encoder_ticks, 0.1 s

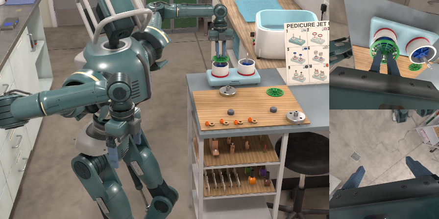R joints 14 111 10 120 -59 100 -148, 299 -376 291, 0 0 -100, 0 100 0, 110. L joints 78 120 -80 94 108 -87 -85, 201 619 146, 11 -18 -98, 85 52 0, 17. Torso joints 428. Base. Camera 873 -1181 1040, -41 74 -53, 89 46 -4
2208,3313,2162,3415,1371,3182,364,110,2931,3411,1133,3113,3277,1054,1083,17,428,0,0,2048

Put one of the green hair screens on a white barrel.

2208,3313,2162,3415,1372,3182,364,110,2951,3409,1083,3116,3265,1087,1078,12,428,0,0,2048
